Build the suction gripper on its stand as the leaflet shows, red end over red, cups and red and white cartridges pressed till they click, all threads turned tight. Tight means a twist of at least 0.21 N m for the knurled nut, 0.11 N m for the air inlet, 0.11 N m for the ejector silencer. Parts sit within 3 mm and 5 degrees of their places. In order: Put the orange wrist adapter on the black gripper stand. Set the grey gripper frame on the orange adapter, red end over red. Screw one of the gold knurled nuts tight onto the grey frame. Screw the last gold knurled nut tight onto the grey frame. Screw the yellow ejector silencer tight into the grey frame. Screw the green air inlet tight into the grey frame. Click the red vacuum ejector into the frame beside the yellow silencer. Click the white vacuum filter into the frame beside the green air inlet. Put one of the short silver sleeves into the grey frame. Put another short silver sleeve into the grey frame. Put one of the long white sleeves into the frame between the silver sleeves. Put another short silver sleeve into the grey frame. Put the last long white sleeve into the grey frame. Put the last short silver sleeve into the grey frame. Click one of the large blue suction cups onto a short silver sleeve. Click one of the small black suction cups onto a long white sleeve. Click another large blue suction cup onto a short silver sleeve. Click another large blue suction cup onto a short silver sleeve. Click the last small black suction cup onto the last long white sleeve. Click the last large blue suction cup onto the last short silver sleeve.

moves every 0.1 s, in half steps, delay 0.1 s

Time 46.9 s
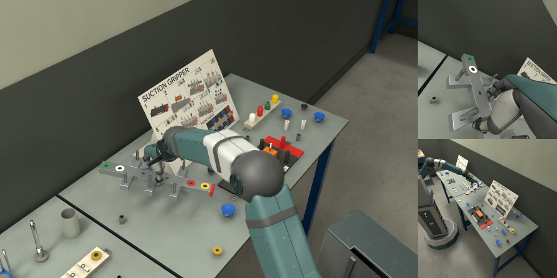C539 R470734499497600499454499589048t515515625i521577625m506578626e528646405

hold
hold
R502492499
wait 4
R503492498
hold
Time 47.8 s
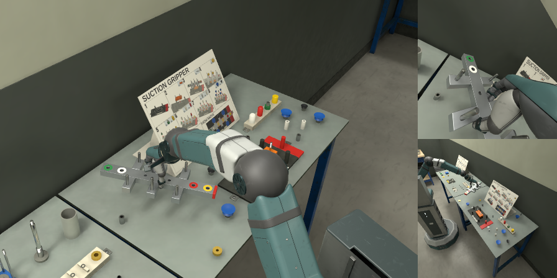C539 R472734497498600499454500589048t515515625i521577625m506578626e529644404

hold
hold
B499500501
B496500502
R503492501 B491500503
Rt504540487m498485495 B487500504
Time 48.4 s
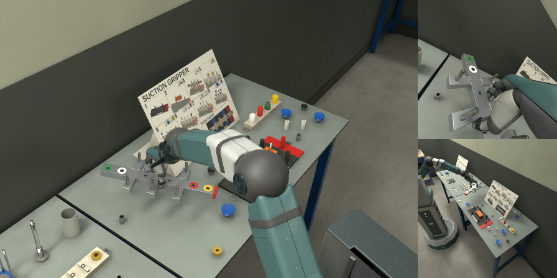C539 R472734497498600499453500589048t515515625i521577625m506578626e530644404

R503492501 B482500505
B478500507
B473500508
B469500510
B465500511
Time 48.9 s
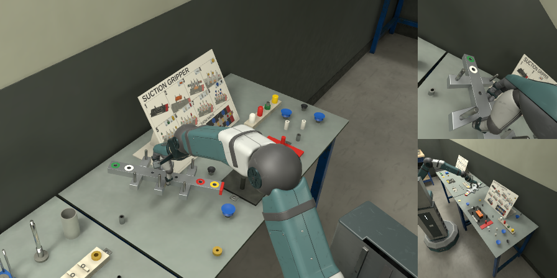C539 R477734501498600499451500587048t515515625i520578625m505578626e537644409

B461500513
B457499515
B454499516
B450499515
B447499516
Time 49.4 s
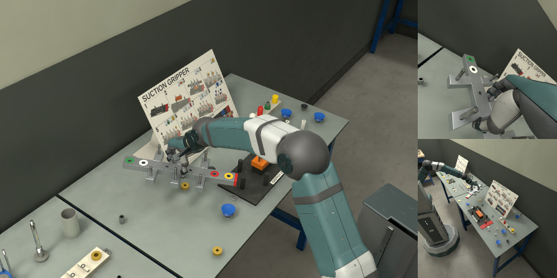C539 R488734509498600499447500585048t516515625i520578625m505578626e553644421

B443499518
B441499519
B438499520
R502492499 B436499521
B433499522
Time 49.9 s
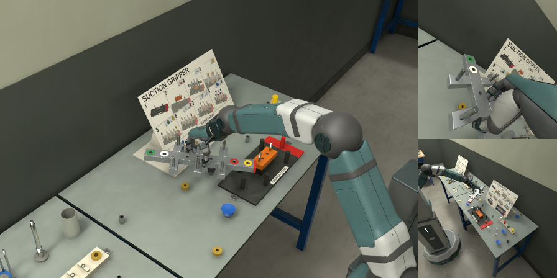C539 R503734522498600499441500581048t516515625i520578625m505578626e574644438

B431498523
B430498524
B429498522
B427498522
B426498523
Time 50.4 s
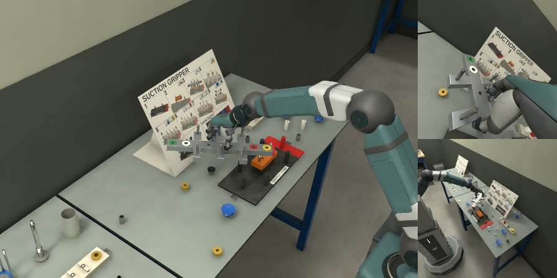C539 R520734538498600498434500575048t516515625i520578625m505578626e597644462

B426498524
B426498524
B425498523
B425498523
B426498523
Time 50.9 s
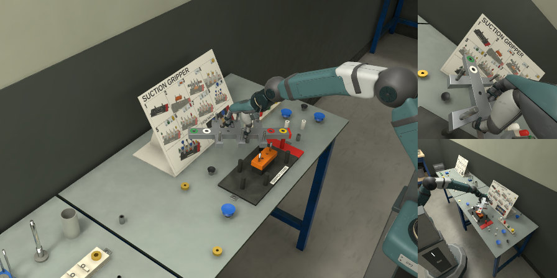C539 R536734558498600498427500569048t516515625i520578625m505578626e620644489

B428498523
B429499523
B429499522
B431498523
B433498523
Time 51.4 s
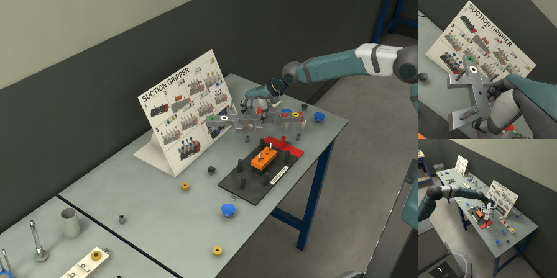C539 R550734580499600498422500562048t516515625i520578625m505578626e640644518

Rt502540487 B435499520
B438499519
B440499520
B443499519
B446499518
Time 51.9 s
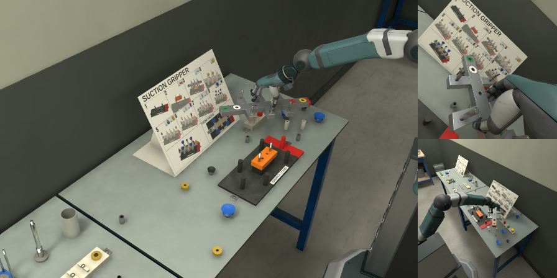C539 R561734598499600498417500555048t515515624i520577625m505578626e656644544

B450499517
B453499515
B457499513
B460499512
B464499511
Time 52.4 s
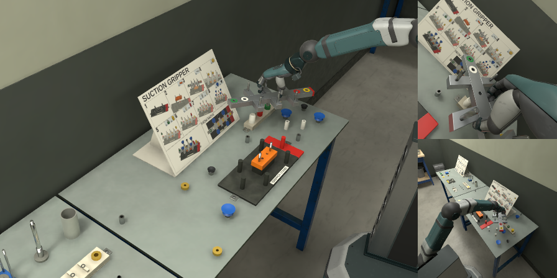C539 R568734614499600498413500550048t515515624i520577625m505578626e666644566

B468499510
B473500508
B477500506
B482500505
B486500505
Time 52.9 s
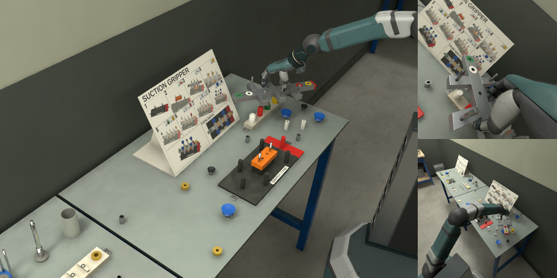C539 R572734624499600498412500547048t514515624i520577625m505578626e672644579

B490500504
hold
hold
hold
hold
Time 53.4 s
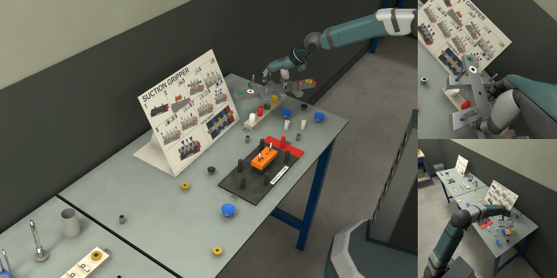C539 R573734627499600498411500546048t514515624i520577625m505578626e673644583

hold
hold
R498484482500496500500 B500500500
R496476465500494500500
R491478443502490499500
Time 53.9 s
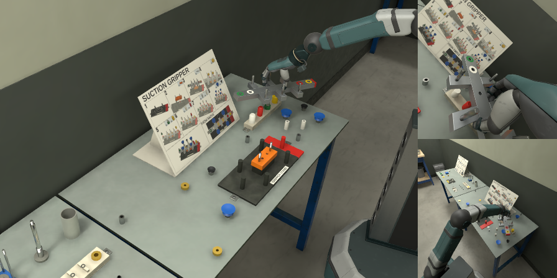C539 R572734625499600498411500545048t514515624i520577625m505578626e673644582

R487488427502486499500
R483496410502482499500
R482498401502480499500
R482498397502480499500
R482498397502480499500t504540487i501474494m498484495
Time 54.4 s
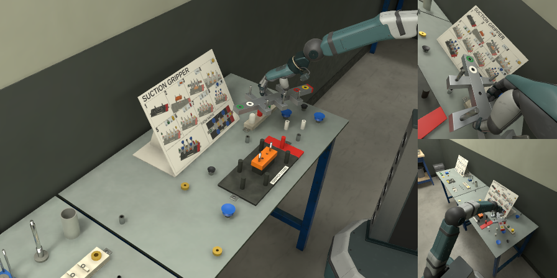C539 R568733604500600499405500532048t514515624i520578625m505578626e673642575

R482498397502480499500
R481498395500480500500
R482500394500480500500
R482498397502480499500
R481498400502480499500
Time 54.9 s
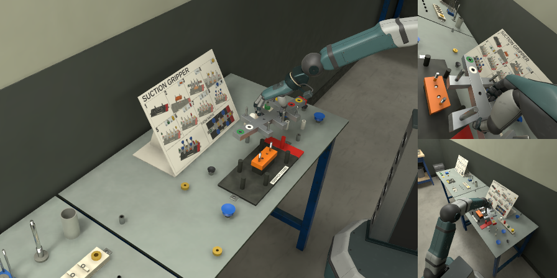C539 R563734576500600500401500513048t515515624i521578625m504578626e671642566

R484500405500482500500
R487504420500486500500
R489506437500488500500
R494510463500492500500
R499514481
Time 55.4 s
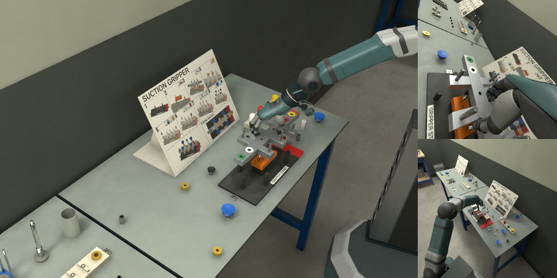C539 R558737554501600501400501497048t515515624i521578625m504578626e666645558

hold
R502496499
hold
hold
hold
hold
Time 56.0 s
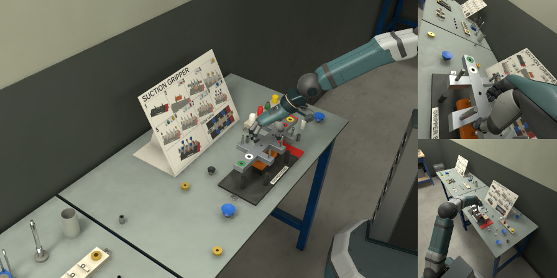C539 R558740551501600501400501496048t515515624i521578625m504578626e665646557

R502492503
hold
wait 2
R501494502
R501500502503496501500
R503504501
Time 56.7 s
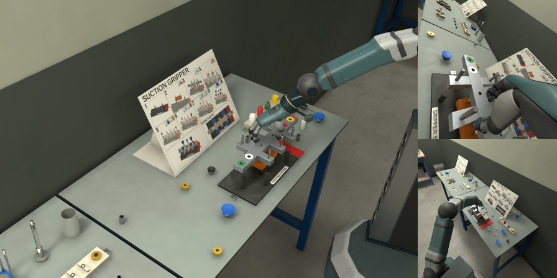C539 R558740551501600502400501496048t515515624i521578625m504578626e665647557

R503504501
R500502500
R500502500
R501502502
R503504501
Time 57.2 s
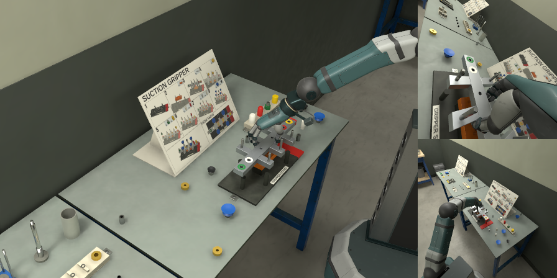C539 R558743551500600503400501494048t515515624i521578625m504578626e664648557

R503504501
R501504502498504501500
R501502504496506501500
R502502503497506499500
R501504502
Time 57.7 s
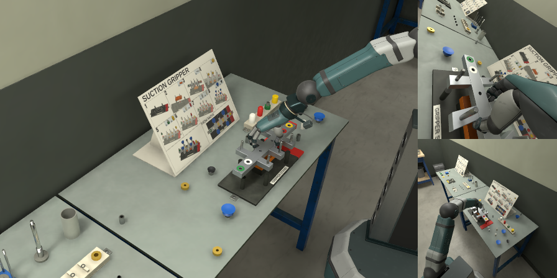C539 R558746551500600501400500497048t515514624i521578625m504578626e663649558

R501506502
R501504502
R502502503
R502506503
R502512503
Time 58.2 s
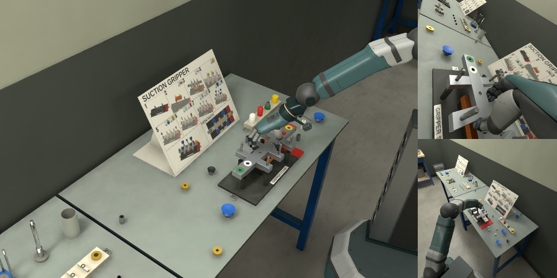C539 R558748551500600500400500498048t515514624i521577625m504578625e662650557

R500494500500500500500
R501494502
hold
hold
hold
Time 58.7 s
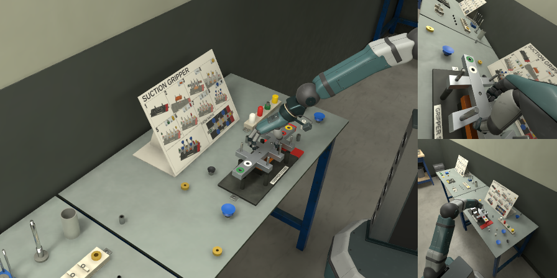C539 R558748551500600500400500498048t515514624i521577625m504578625e662649557

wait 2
R502498503
R502502503
R502508503
R502512503
R502516503
R502522503
R502526503
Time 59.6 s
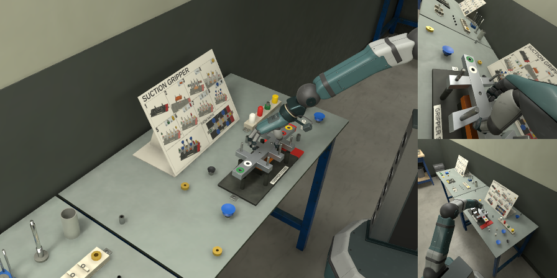C539 R558748551499600500400499498048t515514624i521577625m504578625e662650557

R498496501500500500500
R501496502501500497500i500474493m500486496
R498490501
hold
hold
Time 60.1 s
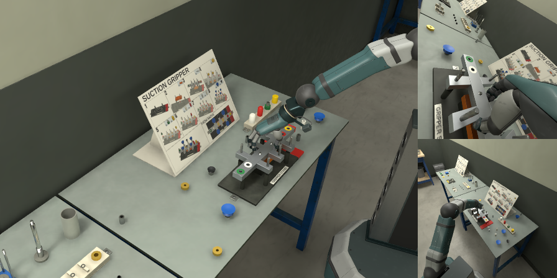C539 R558749551500600500400500497048t514514624i520577625m505578625e662650557

hold
R504478502502500499500
R504466502502498499500
R501458502503496501500
R502458499503496501500
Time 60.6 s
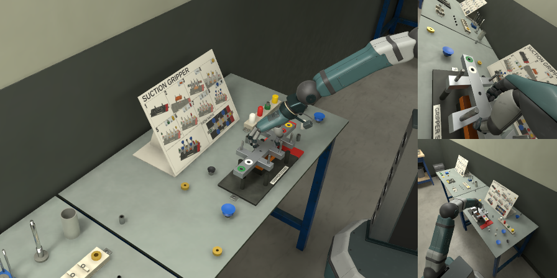C539 R558745552500600501400500496048t514514624i520577625m505578625e663649558

R502464499503496501500
R501472502
R501484502
hold
hold
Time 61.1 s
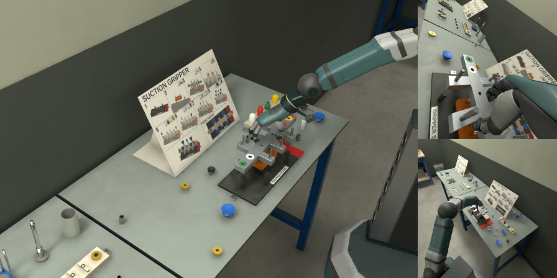C539 R558740551500600503400500494048t514514624i520577625m505578625e665646557

hold
hold
R501496502500502500500
R501502502497504499500
R501504502
R501504502
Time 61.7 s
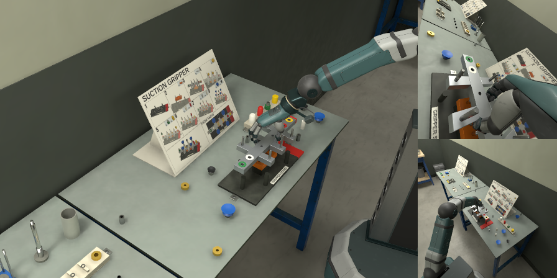C539 R558741551500600501400500496048t514514624i520577625m505578625e665647558

R503504501
R503504501t505541488
R501502502
R501502502
R501504502500502500500
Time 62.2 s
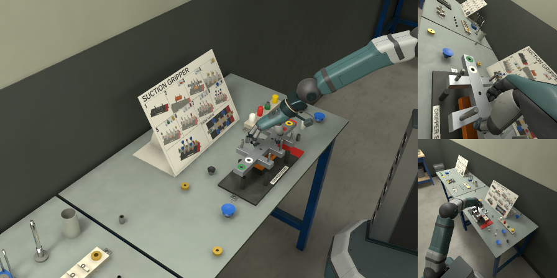C539 R558744551500600501400500496048t515514624i520577625m505578625e664648557

R501504502
R501504502500502500500
R503504501
R503504501
R503504501
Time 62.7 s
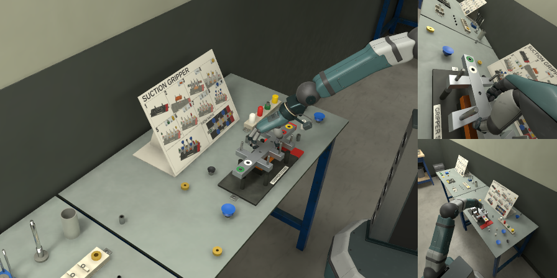C539 R558747552500600501400500497048t515514624i520577625m505578625e663649558

R501504502
R501504502
R501502502
R503502501
R503504501
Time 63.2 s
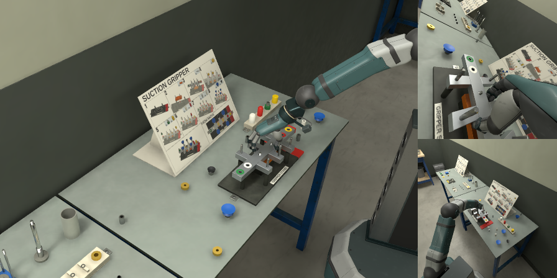C539 R558750552500600501400500497048t515514624i520577625m505578625e662650558

R503506501
R501504502
R501504502
R503502501
hold
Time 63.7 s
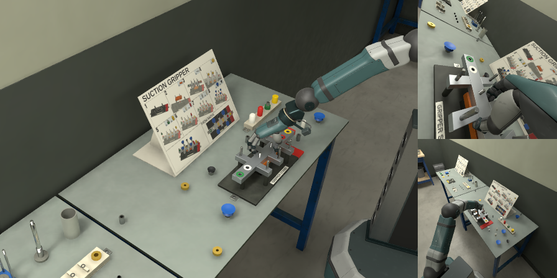C539 R558753552499600501400500497048t515514624i520577625m505578625e660651557

hold
R501506502500500500500t502523495i500485497m499492498
Rt500502500i500499500m500499500
Rt500498500i500502500m500502500
R501504502t500496500i500504500m500504500
Rt500491500i500509500m500509500
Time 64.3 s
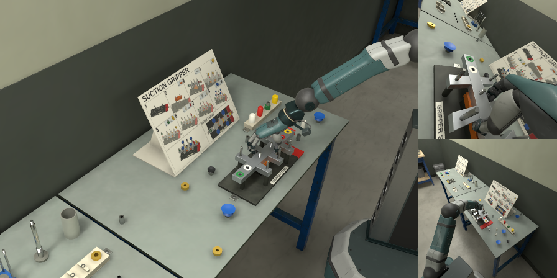C539 R558753552499600501400499497052t515512624i520579625m506579625e660651557

Rt500486499i501516499m499517499
Rt500490500i501512500m499513500
Rt500497500i501504500m499504500
hold
Rt500503500
R499500498m500498500
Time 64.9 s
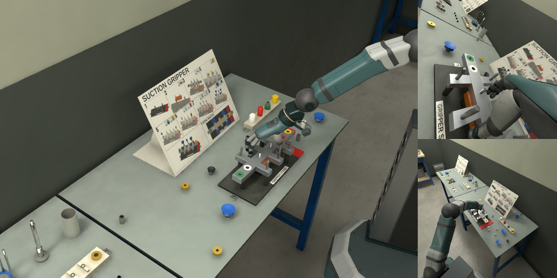C539 R558753552500600501400500497076t515501624i521592625m504592625e660652558

hold
hold
hold
R502480499
R500460500
R499440498
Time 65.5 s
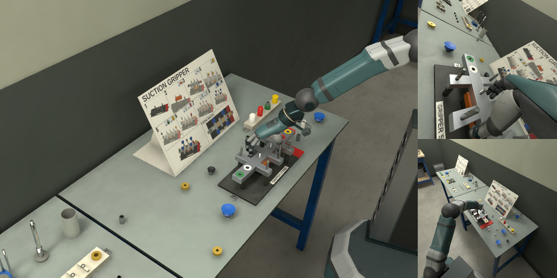C539 R558752551500600500400500497073t515503624i521591625m504591625e661651557

R498428494
R492424481500498500500
R485432467500494500500
R480458456500492500500
R479482454500492500500
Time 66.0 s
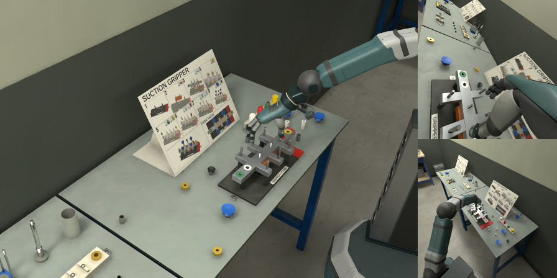C539 R556734547499600500400499495073t515503624i521591625m504591625e666646556

R486502464
R492514481500498500500
R497512492
hold
R502500499500500500500
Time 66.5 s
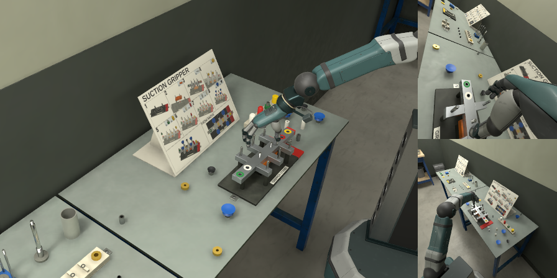C539 R553733540499600500400500491073t515503624i521591625m504591625e663648554

hold
hold
Rt500498500i499502500m500494499
Rt501494500i498507500m500477491
Rt501489500i496512499m501457470
Rt500487499i495512498m501460455
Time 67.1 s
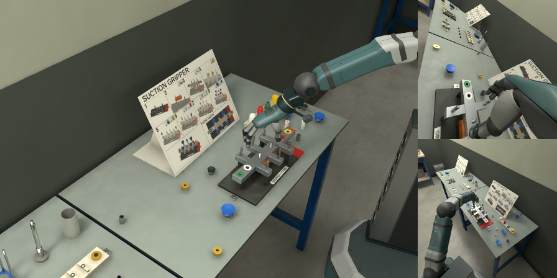C539 R553733540499600500400500491072t515501624i520594625m504583623e663648554

Rm502476463
Rm501493480
Rm500498493
Rm500500495
hold
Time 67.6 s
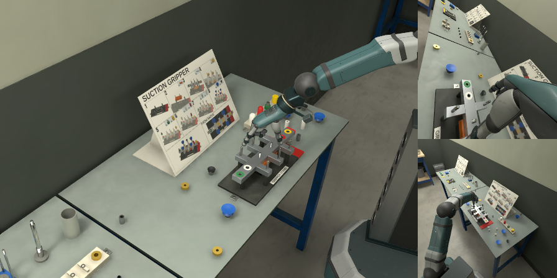C539 R553733540499600500400500491071t515488623i515605624m506543578e663648554

Rt501502500i500496501
R504488499t501511501i500482502
R510472501t500514501
R521462503t500515501i500486501
R531462503t500513500i500490500
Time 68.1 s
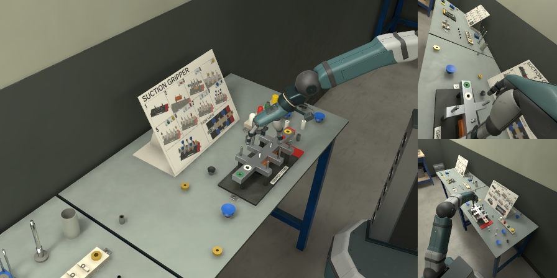C539 R554731540500600500400500491055t516497624i515591626m506543575e665647554

R528478503t500506500i500496500
R516500502t500506500i500496500
R506510501
Rt500512499i500490499m500500498
Rt499500500i500499500m500500499
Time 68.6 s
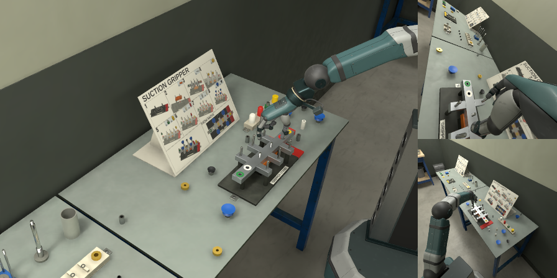C539 R559727541499600500400499491038t515510624i515583626m506543575e670642554

Rt500501500
Rm500500501
B500500506
B500500520
R501500497 B500500538
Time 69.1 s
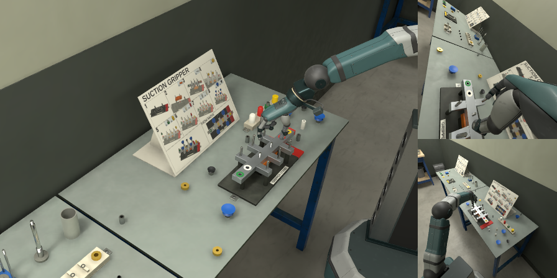C539 R560727540499600500400500490034t515513624i515581626m506543574e670642554

B500500552
R502500499 B500500561
R502500499 B500500565
B500500563
B500500556
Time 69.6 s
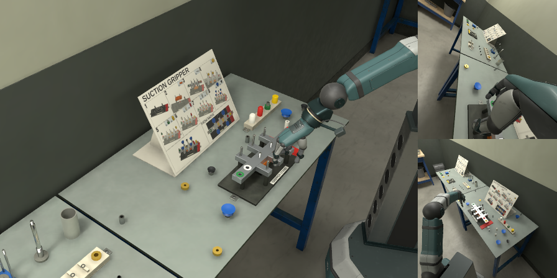C539 R570727507500600500404500471034t515513624i515581626m506543574e675642543

B500500545
B500500530
R498500501
R498500504 B503500497
B508500487
